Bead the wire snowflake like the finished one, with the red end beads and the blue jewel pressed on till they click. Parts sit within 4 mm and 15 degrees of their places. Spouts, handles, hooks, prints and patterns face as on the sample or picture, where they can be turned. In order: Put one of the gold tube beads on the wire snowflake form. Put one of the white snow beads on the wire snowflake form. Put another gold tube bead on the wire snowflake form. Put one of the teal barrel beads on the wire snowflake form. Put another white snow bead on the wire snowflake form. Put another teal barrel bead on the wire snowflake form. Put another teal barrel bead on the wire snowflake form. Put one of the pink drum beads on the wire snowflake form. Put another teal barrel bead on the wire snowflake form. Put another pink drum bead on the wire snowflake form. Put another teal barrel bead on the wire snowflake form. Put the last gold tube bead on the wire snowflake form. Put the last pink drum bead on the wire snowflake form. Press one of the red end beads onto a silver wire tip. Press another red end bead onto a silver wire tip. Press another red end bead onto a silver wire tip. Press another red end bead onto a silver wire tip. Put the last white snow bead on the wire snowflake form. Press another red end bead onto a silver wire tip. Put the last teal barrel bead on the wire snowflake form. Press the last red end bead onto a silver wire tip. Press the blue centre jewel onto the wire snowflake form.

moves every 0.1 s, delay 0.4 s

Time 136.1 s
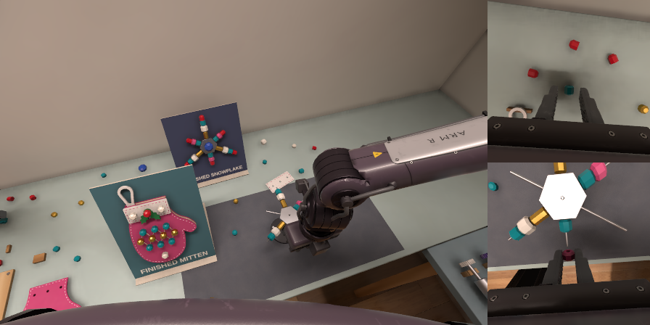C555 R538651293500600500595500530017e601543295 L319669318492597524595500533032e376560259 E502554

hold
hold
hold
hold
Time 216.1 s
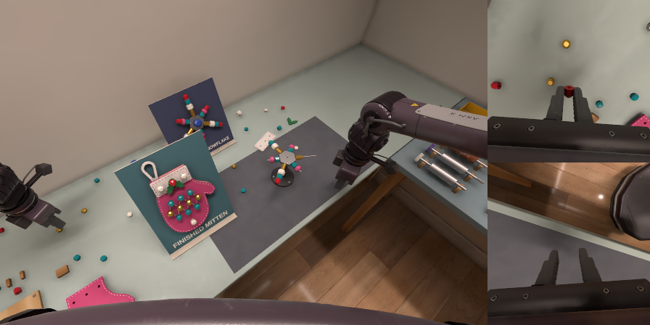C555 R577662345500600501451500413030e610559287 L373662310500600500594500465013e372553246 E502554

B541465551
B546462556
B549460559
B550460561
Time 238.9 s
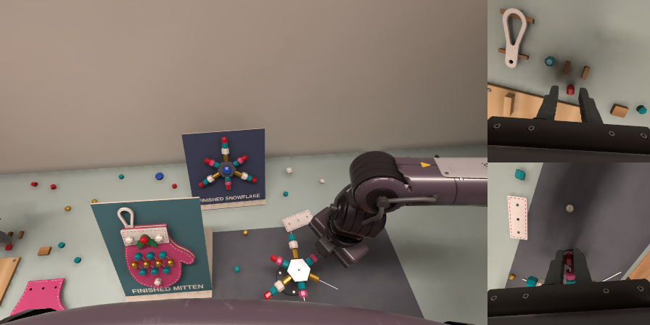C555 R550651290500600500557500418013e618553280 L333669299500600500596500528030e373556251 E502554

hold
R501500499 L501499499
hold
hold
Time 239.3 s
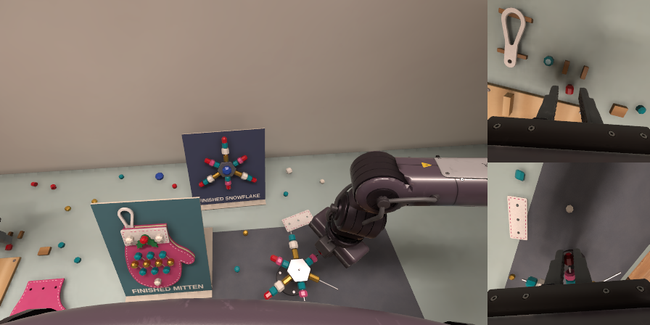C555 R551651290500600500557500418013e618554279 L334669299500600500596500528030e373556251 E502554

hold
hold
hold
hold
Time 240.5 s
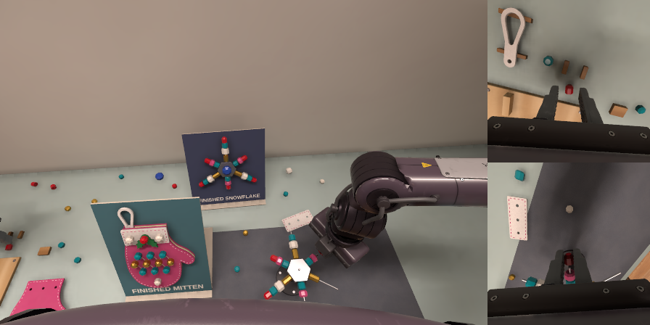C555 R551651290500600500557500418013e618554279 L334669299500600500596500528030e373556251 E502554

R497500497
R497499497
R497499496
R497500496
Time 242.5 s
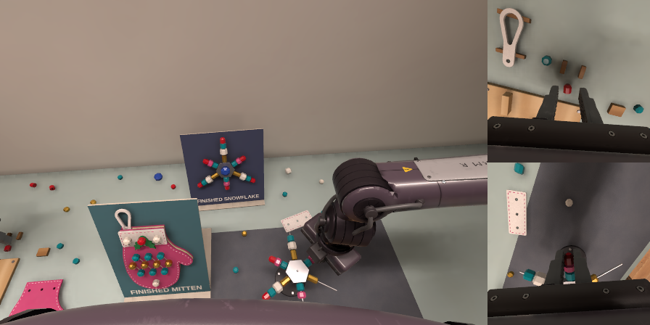C556 R546651287502600502557501418013e612555284 L333669298499600500596500528030e372555249 E502554

R498500497
R500500499
R501500499
R502500500
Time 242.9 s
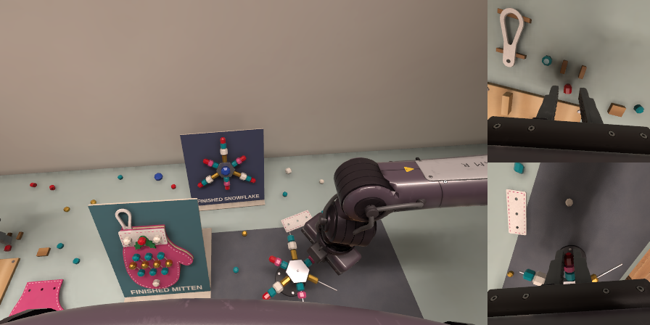C556 R546651287501600501557500418013e613555284 L333669298500600500596500528030e372555249 E502554

hold
hold
hold
R501500499500500500510 L502503498500499500500
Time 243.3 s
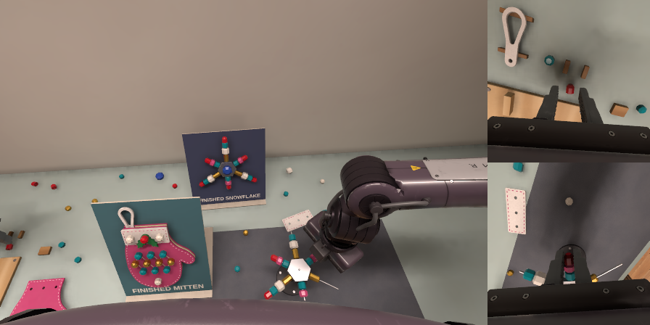C555 R548651288500600500557500418013e616555283 L334669299500600500596500528030e373556251 E502554

L502508498
R501500499 L502512498
L502514498
L502511499
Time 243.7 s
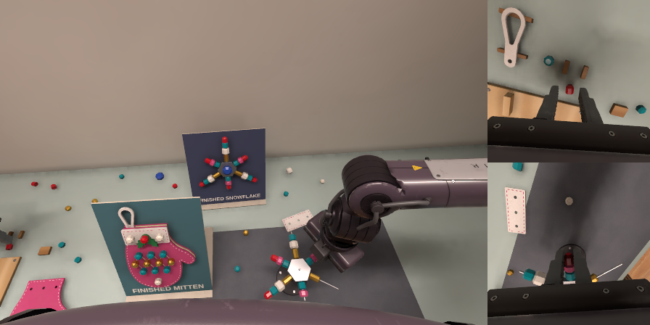C555 R548651288500600500557500418013e616555282 L334669299500600500596500528030e374556251 E502554

L501506499
hold
hold
L501499499500500500470
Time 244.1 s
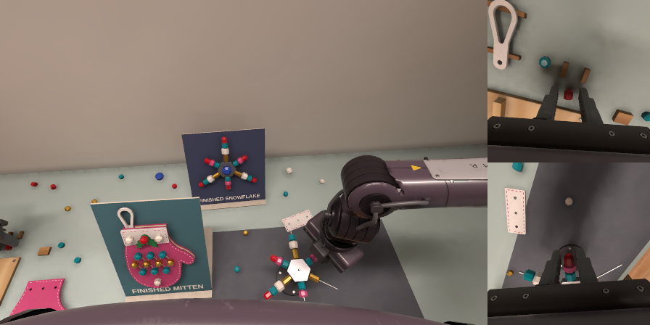C555 R548651288500600500557500418023e616555282 L334675298500600500596500528030e374558253 E502554

L501499499
hold
R500499499
hold
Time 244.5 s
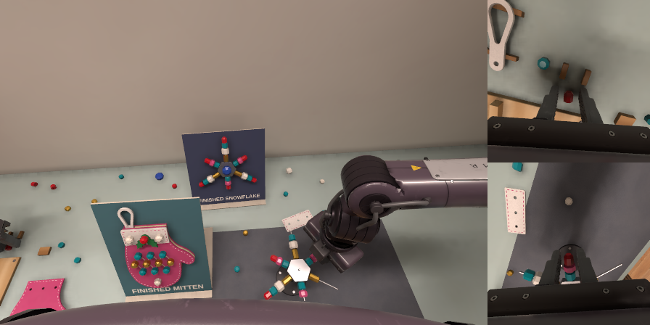C555 R548651288500600500557500418023e616555282 L334676298500600500596500528030e375558254 E502554

hold
hold
hold
hold
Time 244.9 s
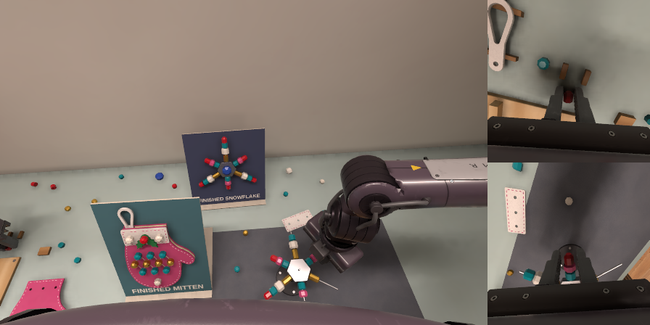C555 R547651288500600500557500418023e616555282 L334677298500600500596500528013e375559254 E502554

hold
hold
hold
hold
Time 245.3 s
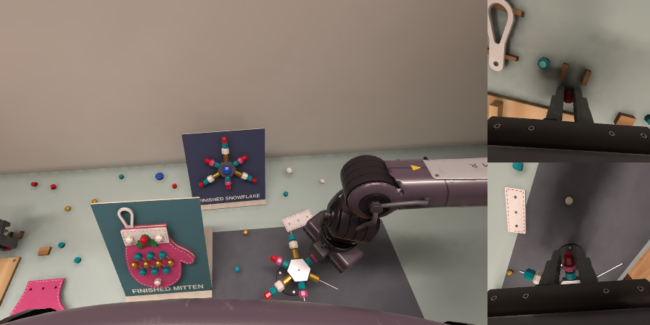C555 R547651288500600500557500418023e616555283 L334677298500600500596500528013e375558254 E502554

hold
hold
hold
hold
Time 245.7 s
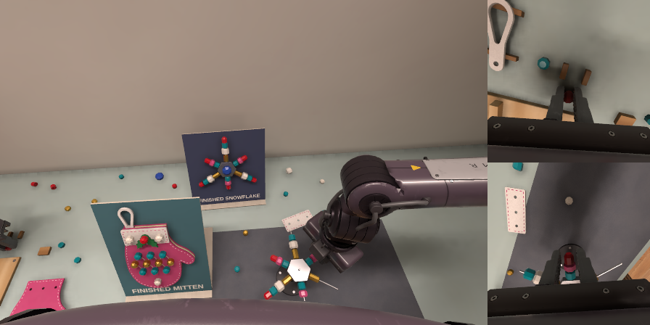C555 R547651288500600500557500418023e616555283 L334677298500600500596500528013e375558254 E502554

hold
hold
hold
hold
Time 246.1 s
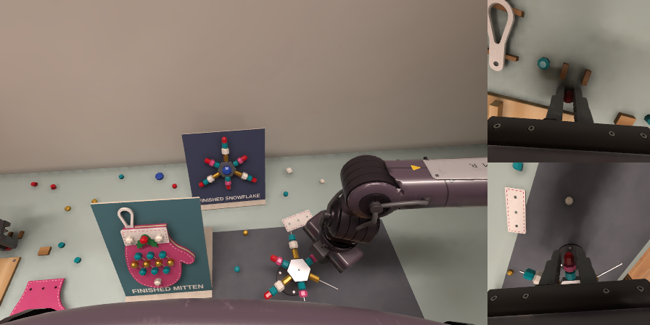C555 R547651288500600500557500418023e616555283 L334677298500600500596500528013e375558254 E502554

hold
hold
hold
hold
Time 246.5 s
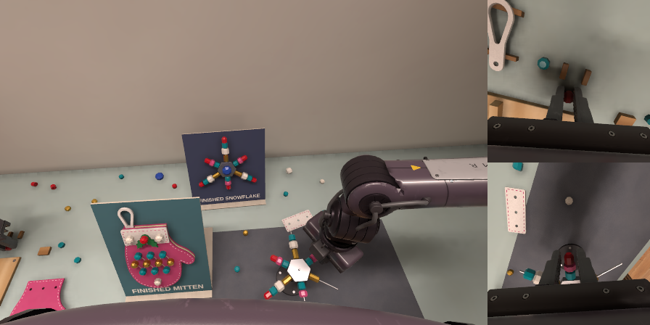C555 R547651288500600500557500418023e616555283 L334677298500600500596500528013e375559254 E502554

hold
hold
hold
hold
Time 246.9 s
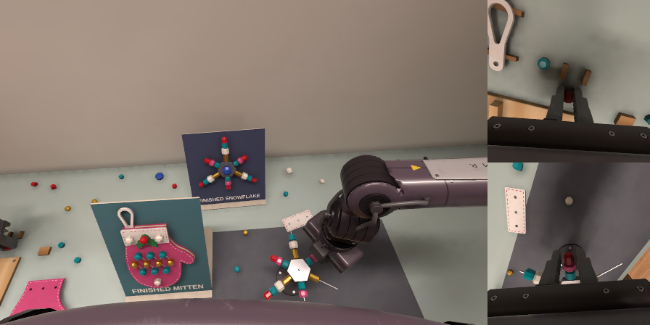C555 R547651288500600500557500418023e616555283 L334677298500600500596500528013e375559254 E502554

hold
hold
hold
hold
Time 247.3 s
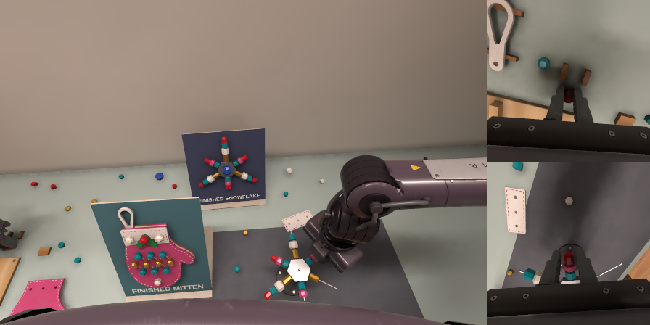C555 R547651288500600500557500418023e616555283 L334677298500600500596500528013e375559254 E502554

hold
hold
hold
hold
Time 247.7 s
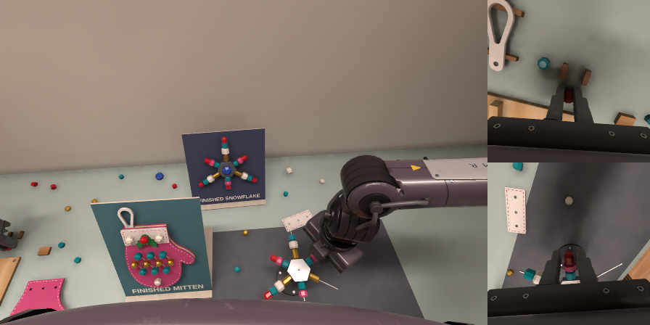C555 R547651288500600500557500418023e616555283 L334677298500600500596500528013e375559254 E502554

hold
hold
R501496499 L501494499
R502492501 L503489499
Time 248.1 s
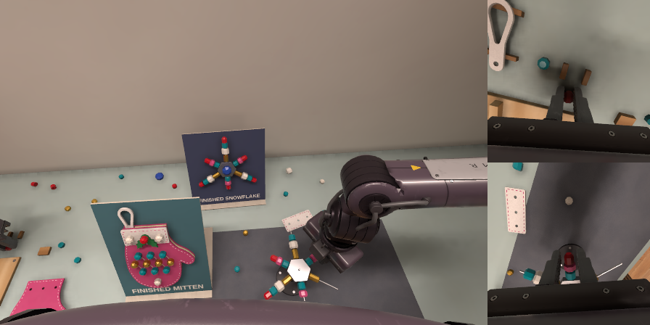C555 R547651288500600500557500418023e616555283 L334677298500600500596500528013e375559254 E502554

R502488504501501500500 L508484500
R502486508501503500513 L515481502
R503487517500505500500 L525481504500499500500
R503490526500506500500e494485506 L535483506500497500500
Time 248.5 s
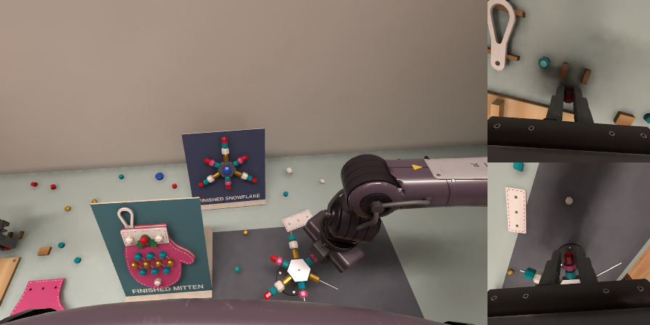C555 R547650288500600500557500418023e616554282 L334675298500600500596500528013e374558254 E502554

R501498534499507500500 L544484509500496500500
R498506542499506502500e487494513 L550485510500496500500
R495513549499503503500e483498517 L554487510500495499500
R494515555499500502500 L555487510500495499500
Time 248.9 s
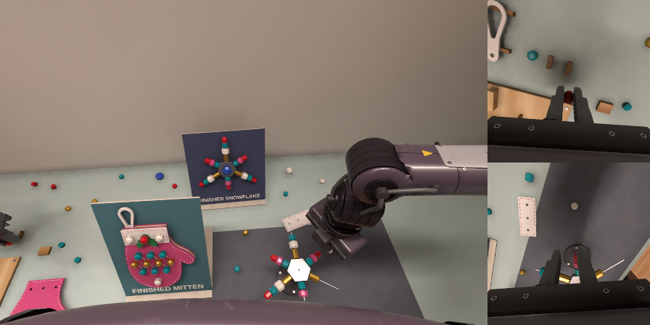C555 R548644294500600501553500415023e617552282 L342668300500600500595500530013e373555248 E502554

R494517557500498501500 L552490510500496500500
R494518556 L547494508499497500500
R495520556501501500500 L536498506500498499500
R496522555501502499500 L525502504
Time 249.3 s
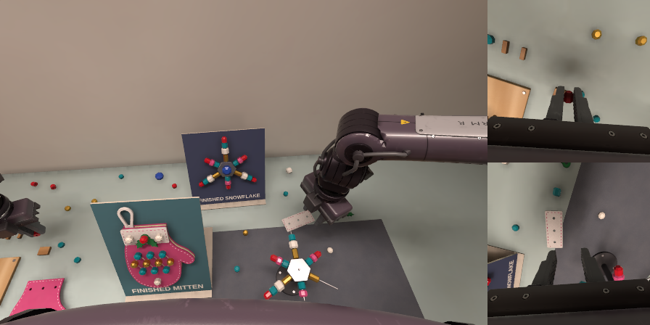C555 R546648314498600499547500412036e611548287 L364662305500600501593500536013e372553242 E502554

R496522553502503499500 L514504502500499500500
R497522550502504499500 L507504500
R499521540501504498500
R499518530
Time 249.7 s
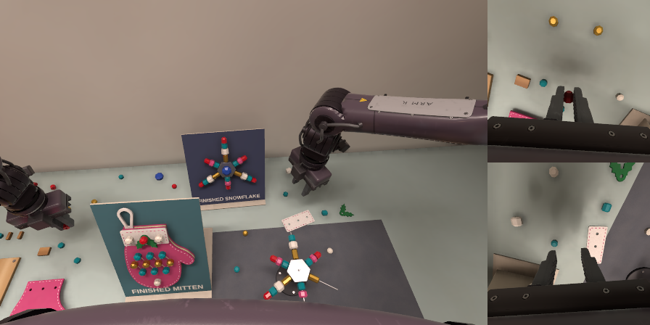C555 R543656339497600498547500412036e598552297 L382660308500600500592500540013e372553244 E502554

R500512518502501499500
R501507508502501500500
R502503502501501500500
hold
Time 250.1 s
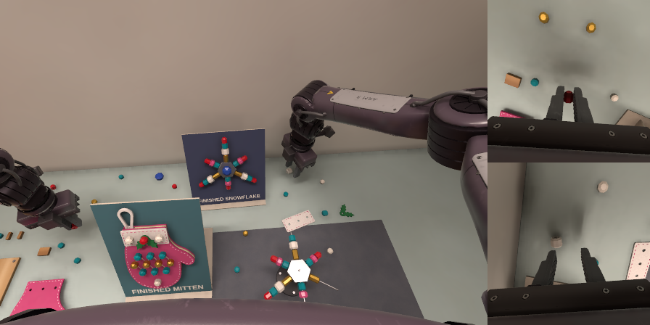C556 R542666359499600499543499410036e580560304 L385662309500600500591500541013e373553246 E502554

R501500499
hold
hold
hold
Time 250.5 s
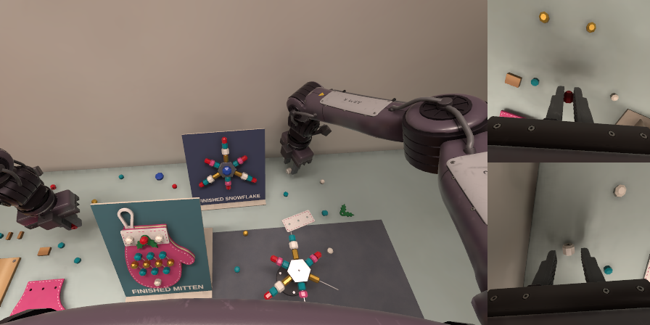C555 R542669364500600500542500409036e573563305 L385662309500600500591500541013e373553246 E502554

hold
hold
hold
hold
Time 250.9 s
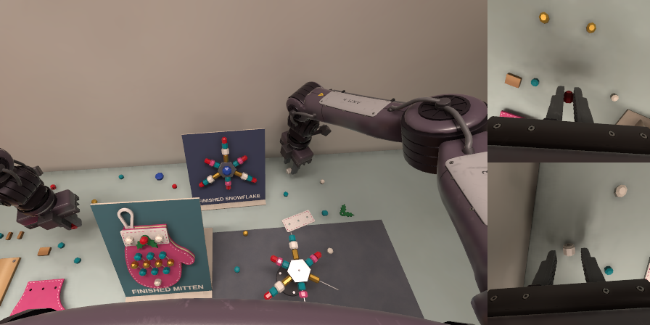C555 R542669364500600500542500409036e573564305 L385662309500600500591500541013e373553246 E502554

hold
hold
hold
hold
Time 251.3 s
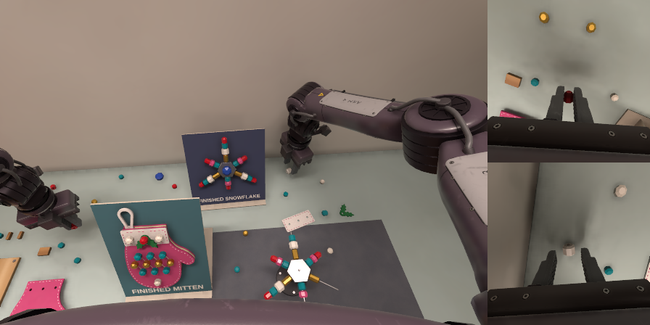C555 R542669364500600500542500409036e573564305 L385662309500600500591500541013e373553246 E502554

hold
hold
hold
hold
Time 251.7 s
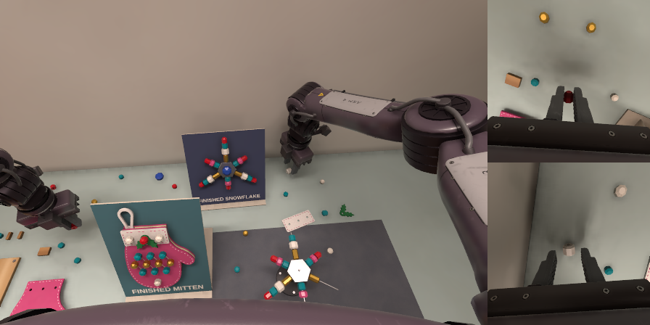C555 R542669364500600500542500409036e573564305 L385662309500600500591500541013e373553246 E502554

hold
hold
hold
hold
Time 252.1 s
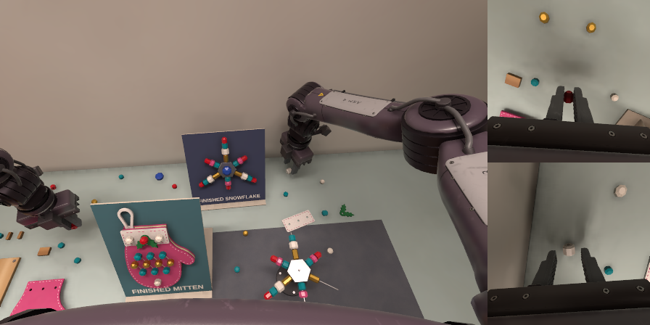C555 R542669364500600500542500409036e573564305 L385662309500600500591500541013e373553246 E502554

hold
hold
hold
hold
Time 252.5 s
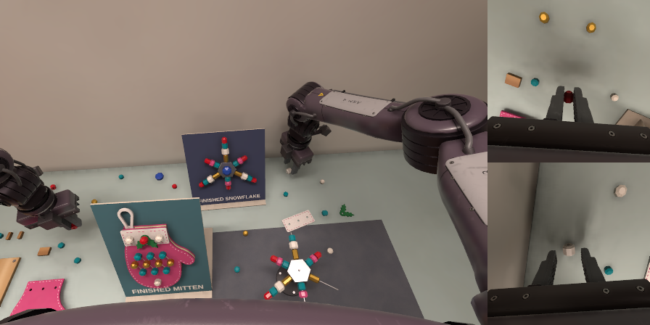C555 R542669364500600500542500409036e573564305 L385662309500600500591500541013e373553246 E502554

hold
hold
hold
hold
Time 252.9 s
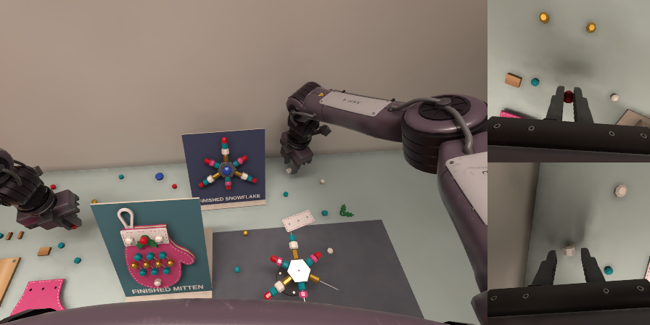C555 R542669364500600500542500409036e573564305 L385662309500600500591500541013e373553246 E502554

hold
hold
hold
hold
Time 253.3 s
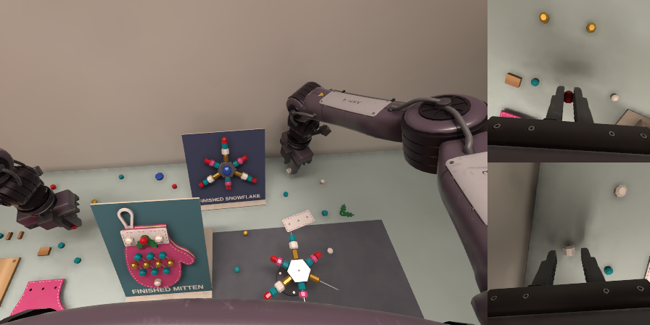C555 R542669364500600500542500409036e573564305 L385662309500600500591500541013e373553246 E502554

hold
hold
hold
hold
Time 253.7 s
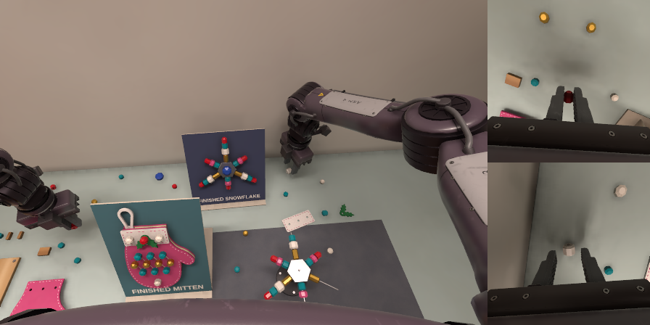C555 R542669364500600500542500409036e573564305 L385662309500600500591500541013e373553246 E502554

hold
hold
hold
hold
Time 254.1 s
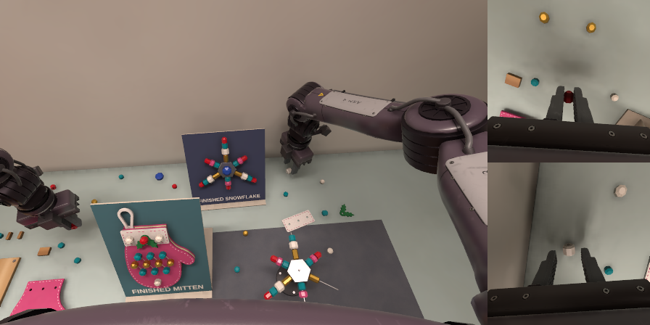C555 R542669364500600500542500409036e573564305 L385662309500600500591500541013e373553246 E502554

hold
hold
R500504498
R499509497500499500500
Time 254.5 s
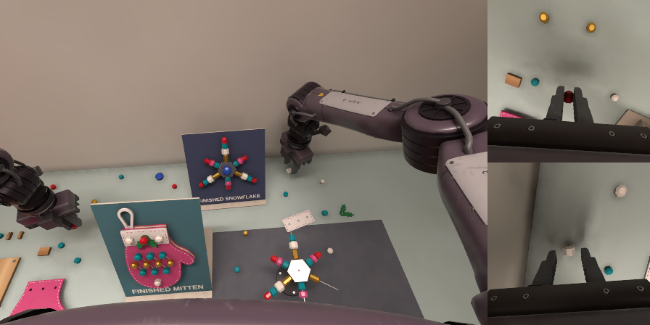C555 R542669364500600500542500409036e573564305 L385662309500600500591500541013e373553246 E502554

R499513497
R500514499
R500511498
R501507498
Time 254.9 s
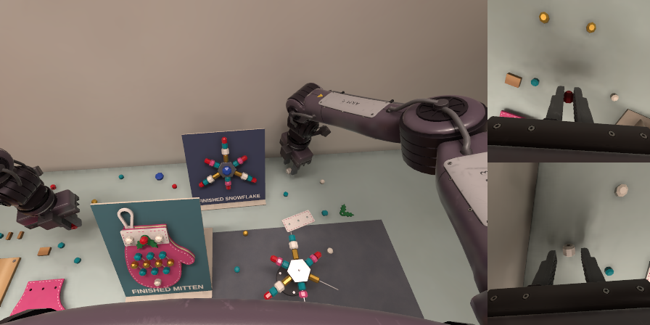C555 R541671364500600500542500409036e573564305 L385662309500600500591500541013e373553246 E502554

hold
hold
R501499498500500500464
hold
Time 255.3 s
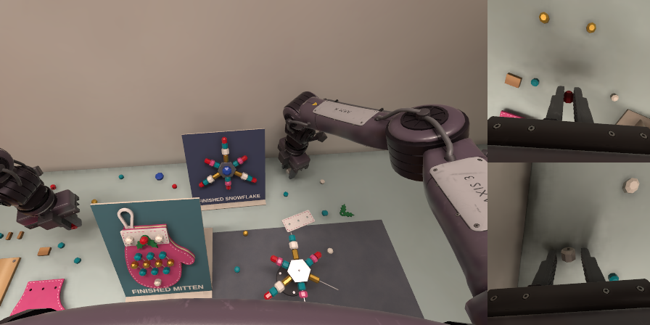C555 R541676363500600500542500409036e570568305 L385662309500600500591500541013e373553246 E502554

hold
hold
hold
hold
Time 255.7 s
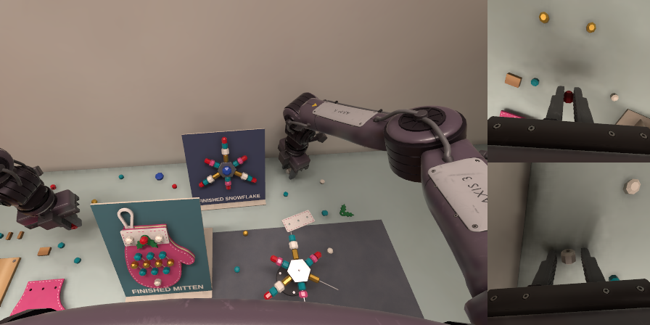C555 R541676363500600500542500409036e569568305 L385662309500600500591500541013e373553246 E502554

hold
hold
hold
hold
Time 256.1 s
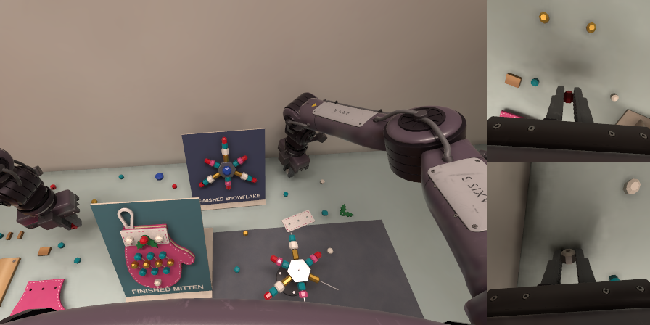C555 R541677363500600500542500409019e569568305 L385662309500600500591500541013e373553246 E502554

hold
hold
hold
hold
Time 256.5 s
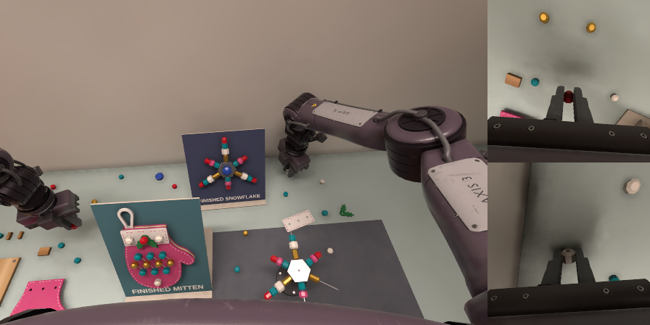C555 R541677363500600500542500409019e569568305 L385662309500600500591500541013e373553246 E502554

hold
hold
hold
hold
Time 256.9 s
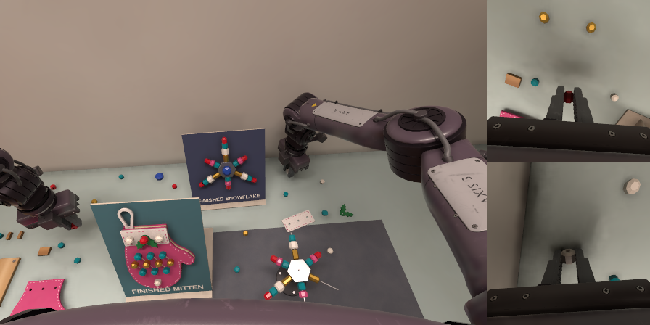C555 R541677363500600500542500409019e569568305 L385662309500600500591500541013e373553246 E502554

R501492498
R502485497
R507476494
R512471489
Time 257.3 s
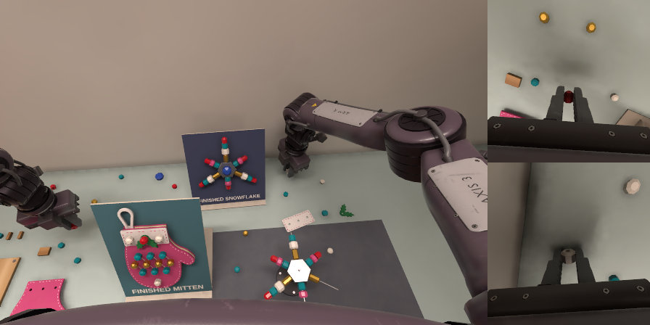C555 R541677363500600500542500409019e569568305 L385662309500600500591500541013e373553246 E502554

R517470486
R520475483
R517485485
R513496489
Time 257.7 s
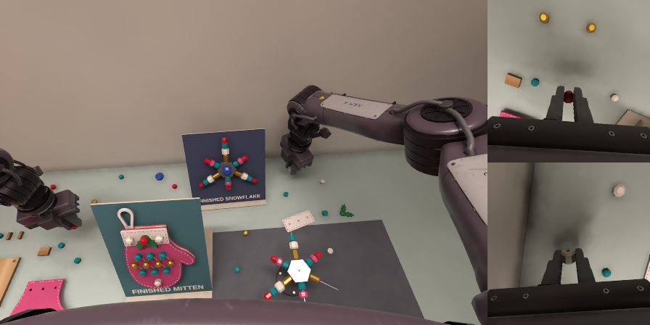C555 R543669362500600501542500409019e574564305 L385662309500600500591500541013e373553246 E502554

R507502494
R502504497
R501503499
hold
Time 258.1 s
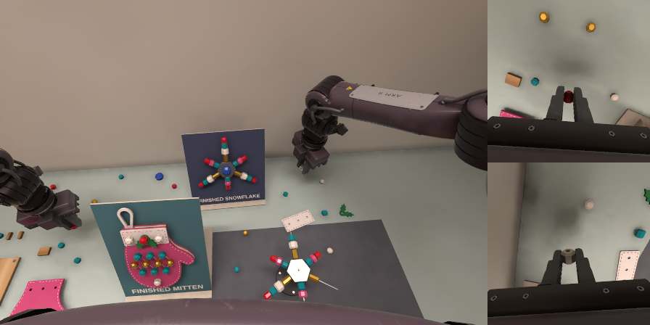C555 R550660356500600500542500409019e588557302 L385662309500600500591500541013e372553246 E502554

hold
hold
hold
B500501498
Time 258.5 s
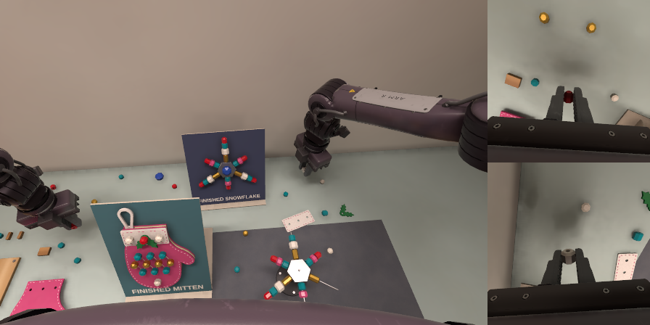C555 R551662355500600500542500409019e589558301 L385662309500600500591500541013e373553246 E502554

B497503489
B492508473
L501499498 B487513457
B484518445
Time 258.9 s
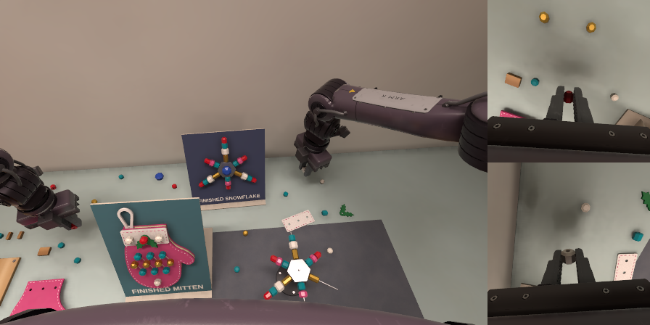C555 R551662355500600500542500409019e589558301 L385662309500600500591500541013e372553246 E502554

B483520438
B483520437
B484518441
B487515451
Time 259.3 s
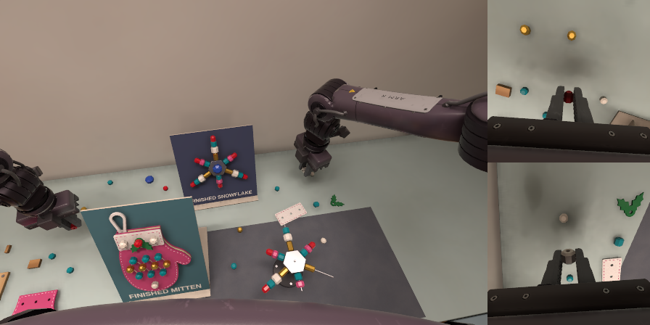C556 R551662355500600500542500409019e588558303 L385662308500600500591500541013e372553243 E502554

B491510466
B495505484
hold
hold
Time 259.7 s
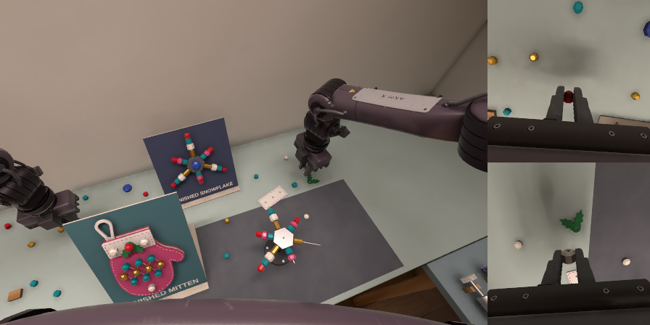C555 R551662356500600500542500409019e589558304 L385662309500600500591500541013e373553245 E502554

hold
R501499498
hold
hold
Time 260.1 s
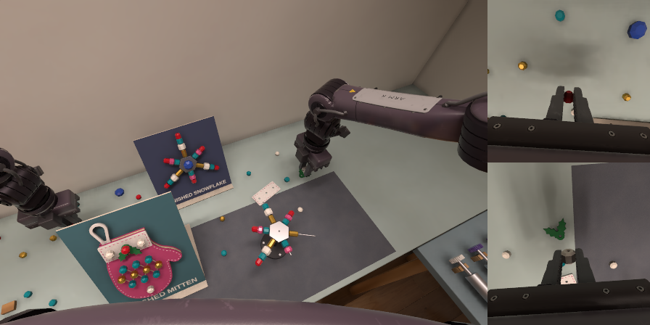C555 R551662356500600500542500409019e589558301 L385662309500600500591500541013e373553247 E502554

hold
hold
hold
hold
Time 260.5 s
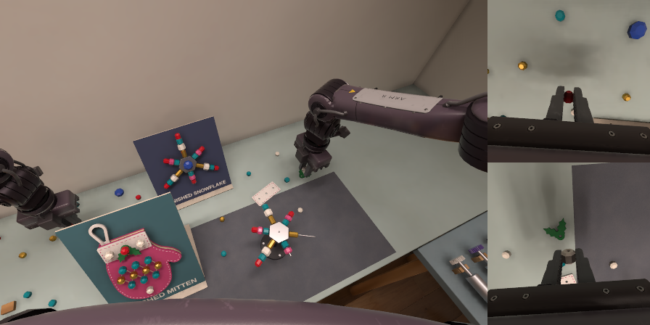C555 R551662355500600500542500409019e589558301 L385662309500600500591500541013e372553246 E502554

hold
hold
hold
hold
